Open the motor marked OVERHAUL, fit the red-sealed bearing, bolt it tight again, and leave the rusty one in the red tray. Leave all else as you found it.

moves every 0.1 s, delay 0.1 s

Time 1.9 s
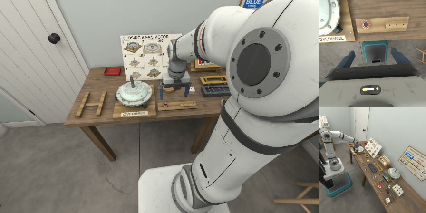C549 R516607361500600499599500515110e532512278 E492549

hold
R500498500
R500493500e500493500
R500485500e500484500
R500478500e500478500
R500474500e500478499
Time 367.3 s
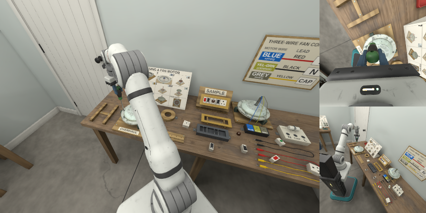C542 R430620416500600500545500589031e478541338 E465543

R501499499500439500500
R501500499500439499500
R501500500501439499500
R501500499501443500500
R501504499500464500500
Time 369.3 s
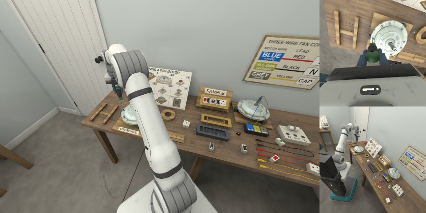C542 R430621417500600500600500508031e478541339 E465543

R501507499499562500500
R501507499499563500500
R501507499499563500500
R500507499499562500500
R500507499499562500500
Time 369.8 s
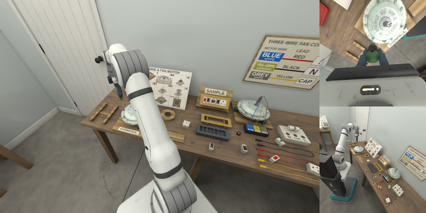C542 R431621417500600501550501413031e478541339 E465543

R500507499499562500500
R500507499499563501500
R500507499499559501500
R499507499499538500500
hold
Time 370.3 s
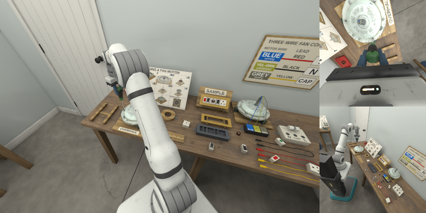C542 R431621416500600501436500423031e478540338 E465543

hold
R500507500
R500506500
R500501500
R500497500499497500500
R500496500500476500500
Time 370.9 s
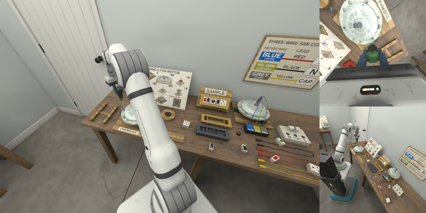C542 R431621416500600500428500431031e478540338 E465543

R500497500501453500500
R500499501500442500500
R500500501500439500500
R500500501500439500500
R499499500501439500500
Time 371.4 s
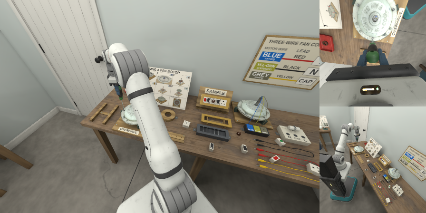C542 R431620416500600500509500400031e478541338 E465543

R499499500500439500500
R499499500500439499500
R499500500500439500500
R499500500501439500500
R500499500501439500500
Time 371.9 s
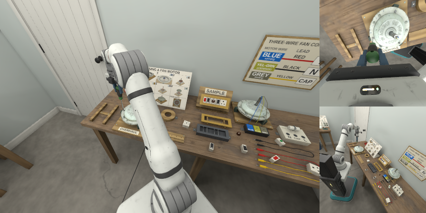C542 R431620416500600500593500464031e478541339 E465543

R500499500500438500500
R499499499500438499500
R499500499501439499500
R500499498501439500500
R500499499500439500500
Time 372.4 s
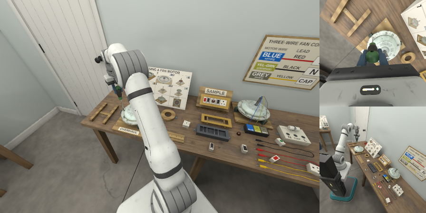C542 R430620416500600500572500569031e478541338 E465543

R500500500500439500500
R500500499500439500500
R501499498501439500500
R501499499501439500500
R501500499501439499500
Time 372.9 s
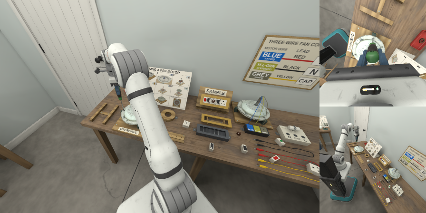C542 R431620415500600500469500595031e478541338 E465543

R501500500500443499500
R501499500500464500500
R501500500500486500500
hold
hold
